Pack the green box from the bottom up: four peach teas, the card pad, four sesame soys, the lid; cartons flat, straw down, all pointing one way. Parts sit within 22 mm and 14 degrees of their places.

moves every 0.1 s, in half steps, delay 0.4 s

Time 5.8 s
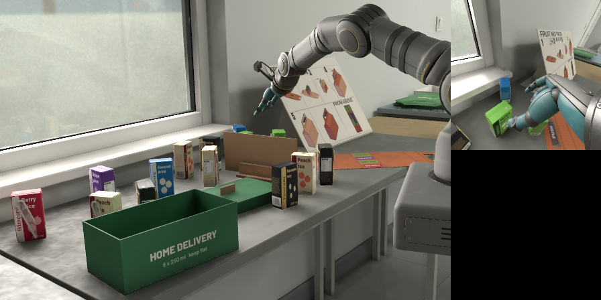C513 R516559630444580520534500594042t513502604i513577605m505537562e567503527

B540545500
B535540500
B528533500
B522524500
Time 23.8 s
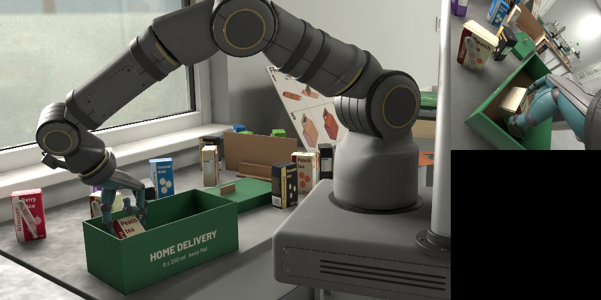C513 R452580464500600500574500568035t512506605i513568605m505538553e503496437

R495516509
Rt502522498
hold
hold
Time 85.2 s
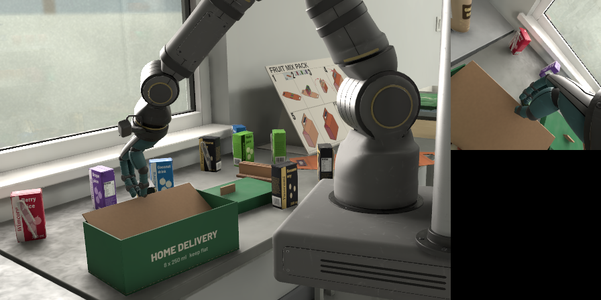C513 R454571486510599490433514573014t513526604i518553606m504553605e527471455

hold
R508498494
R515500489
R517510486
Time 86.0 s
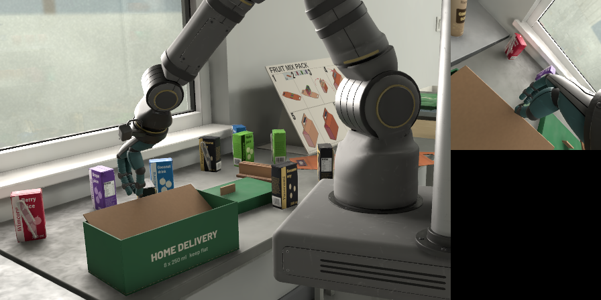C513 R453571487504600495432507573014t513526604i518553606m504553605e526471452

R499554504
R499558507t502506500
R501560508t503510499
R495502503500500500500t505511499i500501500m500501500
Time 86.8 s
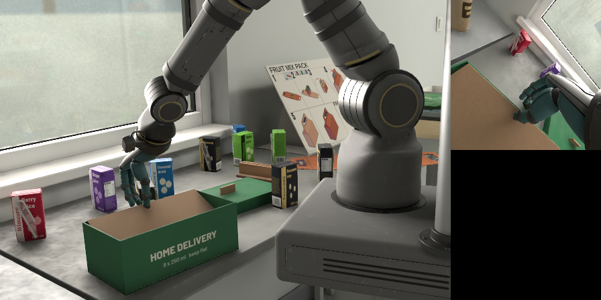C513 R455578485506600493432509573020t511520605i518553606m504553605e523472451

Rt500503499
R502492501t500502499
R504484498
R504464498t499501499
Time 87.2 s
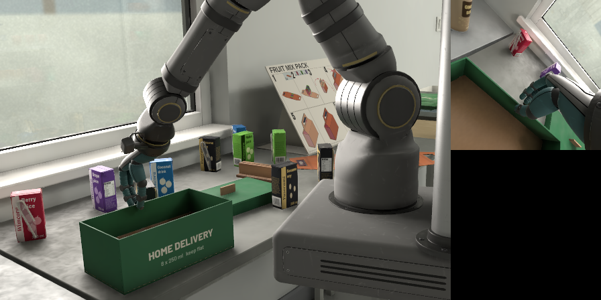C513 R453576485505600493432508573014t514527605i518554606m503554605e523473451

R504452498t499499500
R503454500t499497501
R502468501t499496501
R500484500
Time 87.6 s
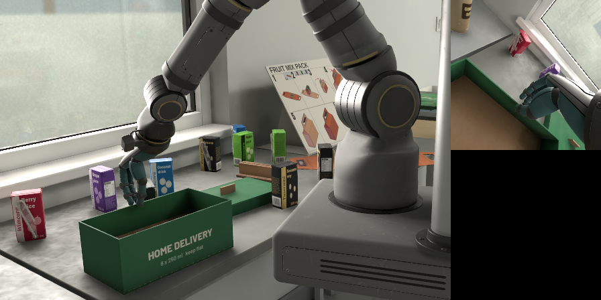C513 R453574485504600494432507573013t514528604i518554606m503554605e524472451

hold
hold
R500500503
hold
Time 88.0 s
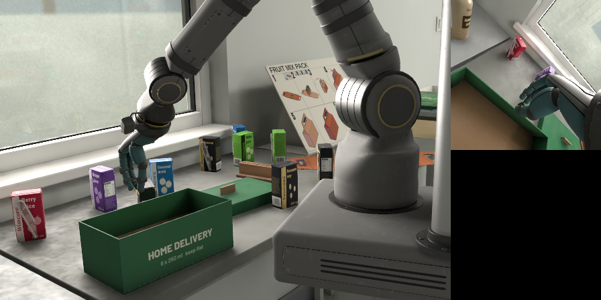C513 R454567484504600494432507573015t513526604i518554606m503554605e530469453

Ri500501500
Rt500495501i500507501m500497497
Rt499484502i498518502m501487486
Rt500473501i497528500m501483472
Rt500472498i496526497m501489467
Rt500478496i498519496m500495473
Rt500488497i498509497m501498487
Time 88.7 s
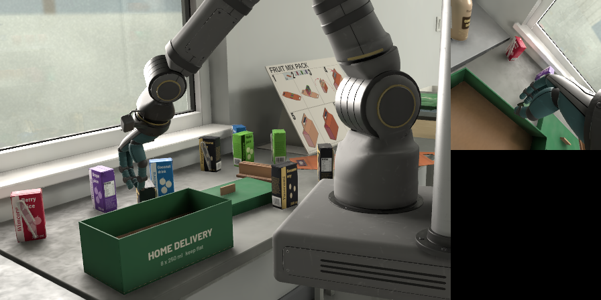C513 R454567484504600494432508573018t513524605i518555606m504553605e530469453

Ri499504499m501498494
Rm501500496
Rm500501497
Rt500501500
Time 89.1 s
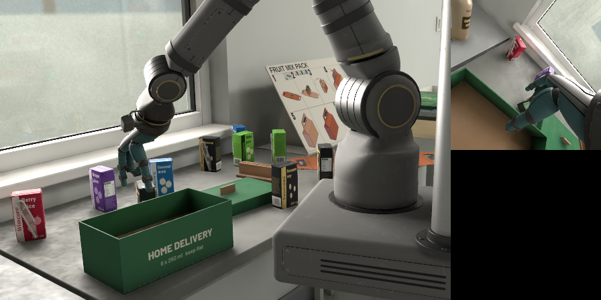C513 R454567484504600494432508573053t513495605i514585605m505537570e530469453

R502500510t500510501i500494501
R508498525497498503500i500489501
R517498557495494506500t500509501i500492501
R527498586492490509500i500494500
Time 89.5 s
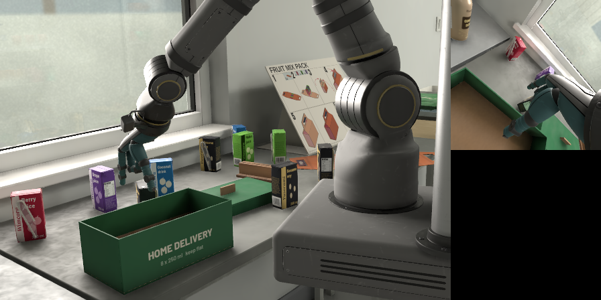C513 R454567484504600494432508573060t513490603i513589604m505536563e530469453

R532498607491488511500t500507501i500495501
R534498608491488511500t500501500i500498500
R532498604492490512500
R532498604494490510500e528504582
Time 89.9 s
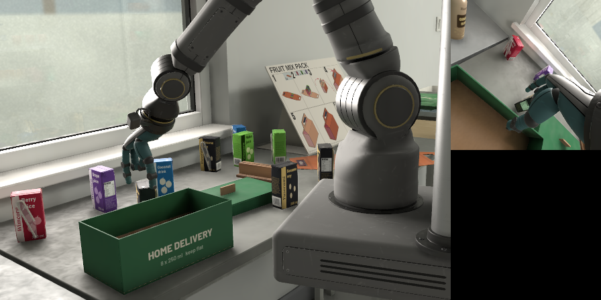C513 R455567490502600492430508571046t513500604i513579605m505537562e531468455

R534498605492490512500e531510584
R533498610491488511500e534516587
R536498621490486512500e543528595
R540496632488486514500
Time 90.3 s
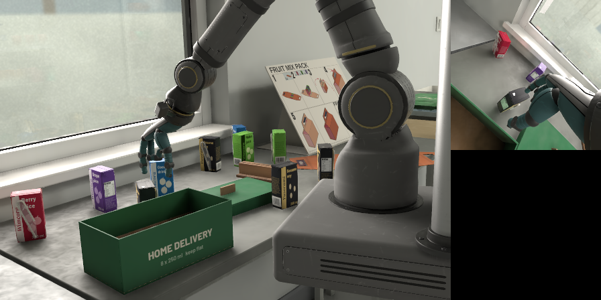C513 R461567508497599486425507566042t513502605i513577605m505537562e535468467

R545496644487486515500
R546496647487486515500
R546498647487486515500
R545500644488486514500
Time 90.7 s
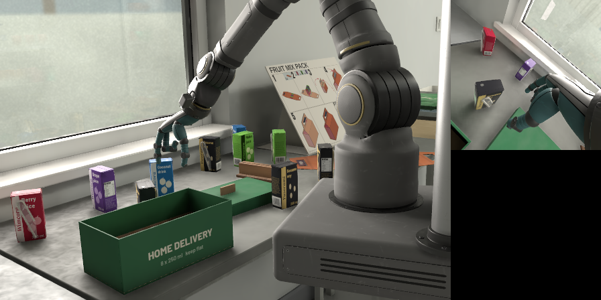C513 R466566527492598480420505560043t513502604i513577605m505537562e540471482

R543500637487486512500
R540500626488488511500
R530500597491490508500
R521500568495494506500
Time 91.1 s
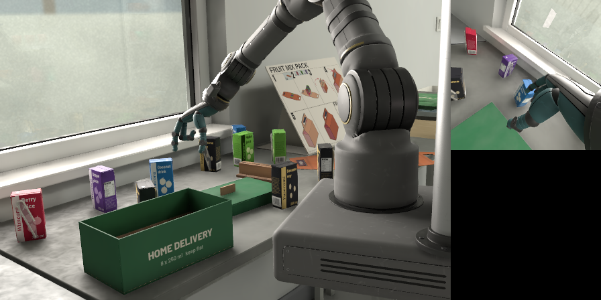C513 R473565552485595471415502552043t513502604i513577605m505537562e547480500

R510498535
hold
R500498503
hold
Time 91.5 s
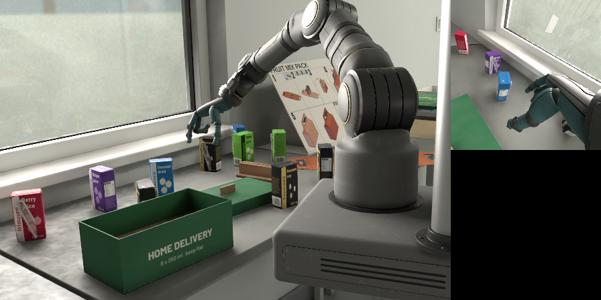C513 R480566572482591463411501546043t513502604i513577605m505537562e547497513

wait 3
R497498500
hold
hold
R498498499
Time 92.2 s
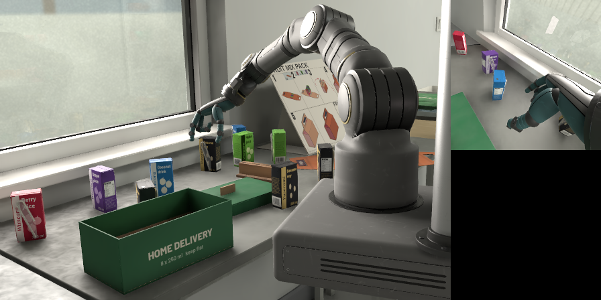C513 R481565576481591463411500545043t513502604i513577605m505537562e547502516

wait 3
B502495500
B506484500
B512469500
B518456499
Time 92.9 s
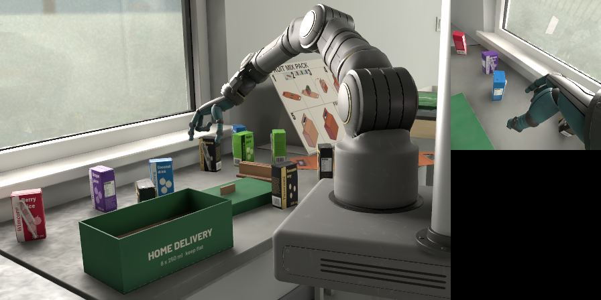C513 R480565575481591463411500545043t513502604i513577605m505537562e547502516

B522446499
B524440499
B524438499
B523441499
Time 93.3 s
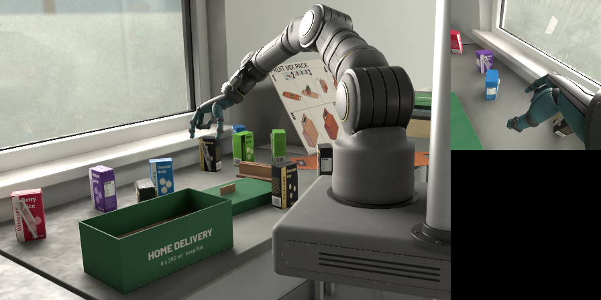C513 R481565583481591463411500545043t513502604i513577605m505537562e547502522

B521447500
B517456500
B513468500
B507483499
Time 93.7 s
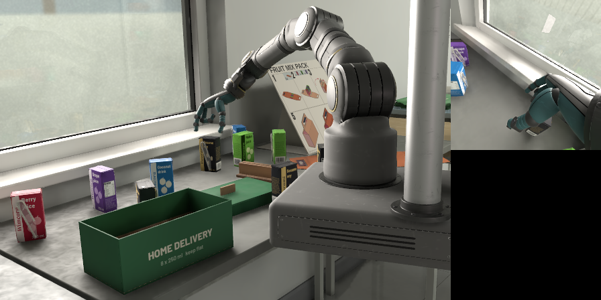C513 R482565609481591463411500546043t513502604i513577605m505537562e547502546

hold
hold
hold
hold
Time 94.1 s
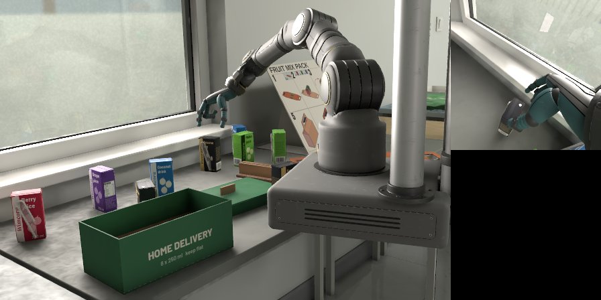C513 R482565627481591462411500546043t513502604i513577605m505537562e548502566

hold
hold
R497506500
R496516502
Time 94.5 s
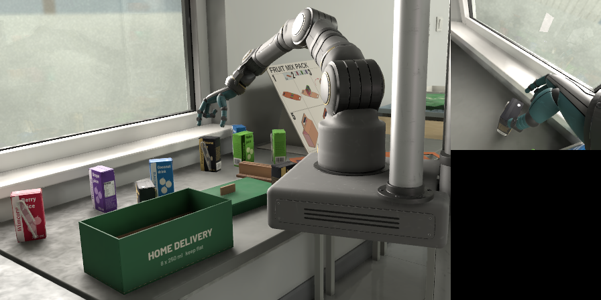C513 R482565627481591463411500546043t513502604i513577605m505537562e548502567

R493532502500502500500
R495544503
R496550502
R499548502
R498536499
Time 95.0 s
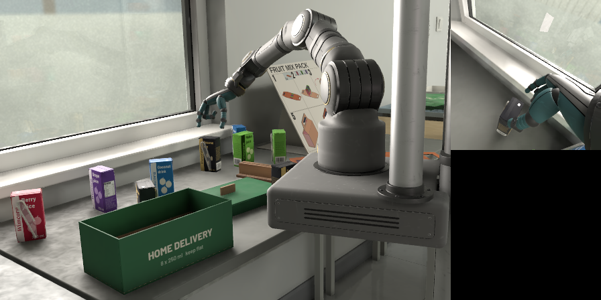C513 R482567627481591463411500546043t513502604i513577605m505537562e548503567

R498524499
R500512500
hold
hold
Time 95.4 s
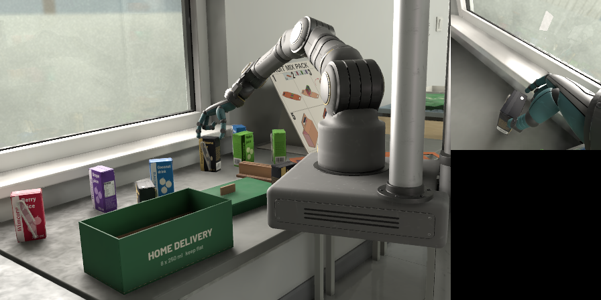C513 R481575628480591463411500546043t513501604i513577605m505537562e547507569

hold
hold
hold
R498504499t500502500i500496500
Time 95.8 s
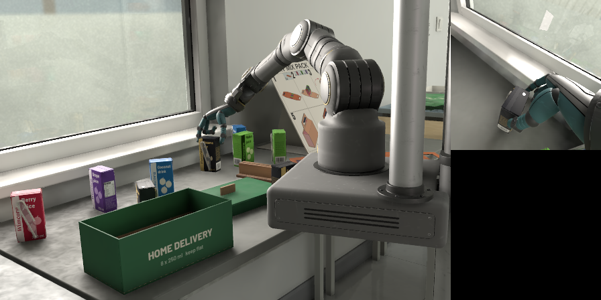C513 R481578628480591463411500546043t513501604i513577605m505537562e547509570

R498508499t500505500i500494500
hold
Rt500505500i500494500
Rt499500500i499494500
Rt500504500i500495500
R497498495505500497500t500512500i500488499m500500498
R492496488514500493500t501522498i502482497m500500497
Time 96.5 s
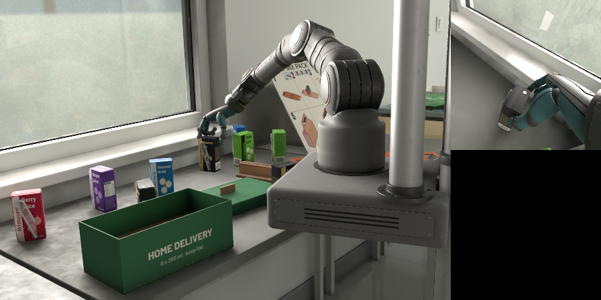C513 R481579628480591463411500546037t513505604i513572605m505537562e547509570

R485492474529500485500t501522498i502480497
R479490463541500477500t501523497i502479497m500500497
R475490452552500470500m500500497
R473494448554500470500
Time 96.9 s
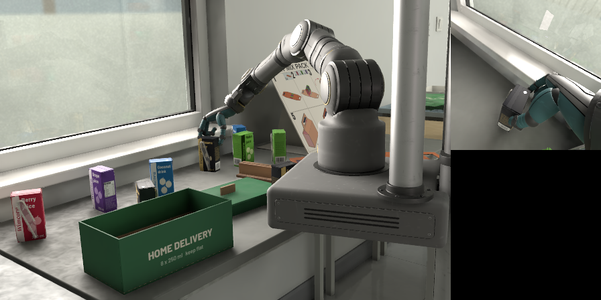C513 R481579627481591464411500547035t513506604i513569605m505537561e547509570

R473500448545500475500i502478496m500500497
R473506451530500483500
R475514455
R478518458m500500498
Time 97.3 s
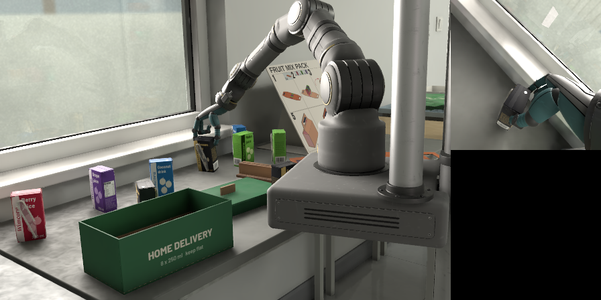C513 R478577622494599488412500547033t513507604i513569605m505537558e545495563

R478524461497500500500
R479526463495500503500
R480532465486500507500m500501499
R483536470480500512500
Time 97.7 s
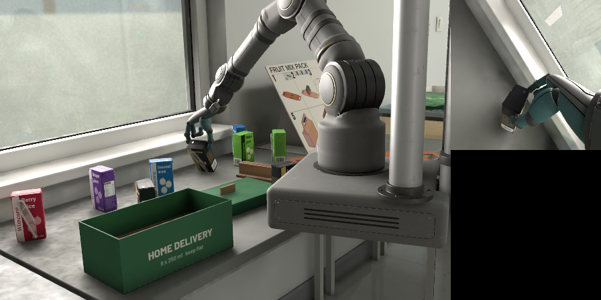C513 R474579614503600506412500547033t513507605i513569605m505537555e539486554

R487540473467500517500
R488540480462500520500
R492534485462500520500
R493526489470500517500
